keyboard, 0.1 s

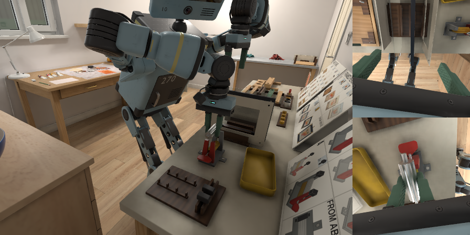R 128 303 560, 2 100 -1, -86 2 52, 23. L 235 133 781, 0 100 0, -69 0 -72, 110. Base. Camera 421, 1 42 91, 100 -3 0

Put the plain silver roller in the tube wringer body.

R> d3 f4 w6 x23
